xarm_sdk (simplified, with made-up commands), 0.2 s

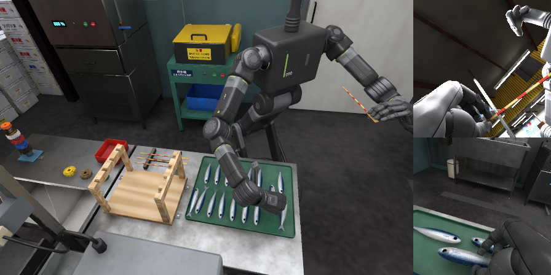R 446 -350 41, -37 28 -89, 63 78 -2, 7, tips 14 30 124, 16 61 125, 7 44 68, -9 40 60, -21 40 54. L 451 20 329, -39 -90 -17, 19 11 -98, 0, tips 17 -39 125, 25 -52 125, 4 -53 124, -12 -51 121, -27 -51 110. Base. Camera 834 -751 876, -69 26 -68, 41 91 -7
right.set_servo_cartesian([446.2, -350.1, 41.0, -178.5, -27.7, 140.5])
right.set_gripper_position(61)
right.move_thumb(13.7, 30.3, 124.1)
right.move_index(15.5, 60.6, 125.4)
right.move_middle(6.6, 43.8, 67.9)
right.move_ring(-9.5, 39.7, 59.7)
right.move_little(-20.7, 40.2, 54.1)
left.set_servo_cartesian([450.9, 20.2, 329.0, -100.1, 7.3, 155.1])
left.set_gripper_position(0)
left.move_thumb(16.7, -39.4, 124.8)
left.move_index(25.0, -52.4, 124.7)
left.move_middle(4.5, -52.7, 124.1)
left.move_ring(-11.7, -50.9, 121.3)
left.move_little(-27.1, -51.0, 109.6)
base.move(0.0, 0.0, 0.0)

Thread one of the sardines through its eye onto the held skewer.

right.set_servo_cartesian([421.6, -312.9, 68.9, -173.0, -35.5, 136.1])
right.set_gripper_position(0)
right.move_thumb(17.7, 42.3, 121.1)
right.move_index(16.6, 49.7, 121.7)
right.move_middle(6.6, 43.8, 64.9)
right.move_ring(-9.4, 40.7, 57.7)
right.move_little(-20.7, 40.2, 52.1)
left.set_servo_cartesian([450.9, 20.3, 328.8, -100.1, 7.3, 155.1])
left.move_thumb(16.5, -65.0, 113.6)
left.move_index(19.4, -36.0, 116.6)
left.move_middle(4.1, -49.7, 122.9)
left.move_ring(-10.9, -45.0, 118.5)
left.move_little(-27.0, -50.9, 109.6)
base.move(0.0, 0.2, 0.0)
